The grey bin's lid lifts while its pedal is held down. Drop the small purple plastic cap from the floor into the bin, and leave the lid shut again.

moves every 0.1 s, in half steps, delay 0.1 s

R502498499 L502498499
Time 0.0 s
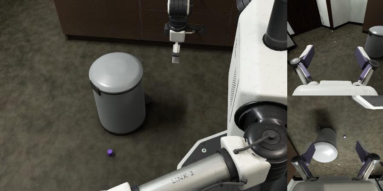C551 R524756509500600500485500401096e535635548 L446767364435507576576515563096e474685321

R489510506504498501500
R470528512511494501500
R451546511513488500500
R440560504515486501500
R434570498515486501500
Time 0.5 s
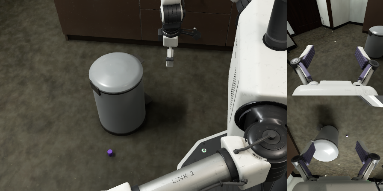C551 R516764511500600507491507401096e521635537 L446767364435507576576515563096e474685320

R431578493514488504500
R428578491513492508500
R423576489511498513500
R421574483509500516500
R421572477505500517500
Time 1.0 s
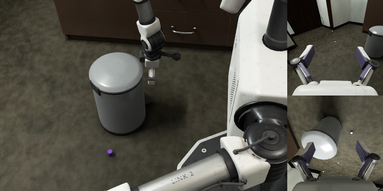C551 R497785508494598520497520402096e495652506 L446767364435507576576515563096e474685320

R423568468502500518500
R422566460500502521500
R423568455497502522500
R424568459495500523500
R426572465491502526500
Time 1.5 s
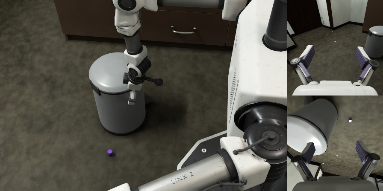C551 R476804498479595521493520402096e487671488 L446767364435507576576515563096e474685320

R427576467488504529500
R431580474486504530500
R433582481486504530500
R441576492486504530500
R454564500486502528500
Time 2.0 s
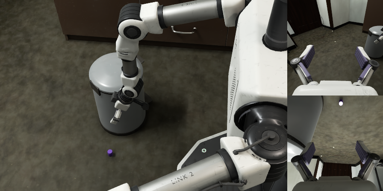C551 R458826490458590513486507401096e488696483 L446767364435507576576515563096e474685320

R472544505490502520500
R490518507
hold
hold
hold
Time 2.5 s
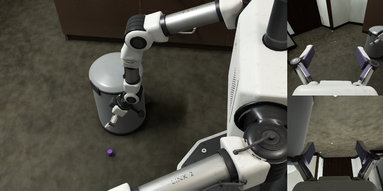C551 R453833490448585508484500401096e493709485 L446767364435507576576515563096e474685320

hold
hold
R499498503
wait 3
R502500499 L501500502
R502508499e502514499 L501508502e499512503
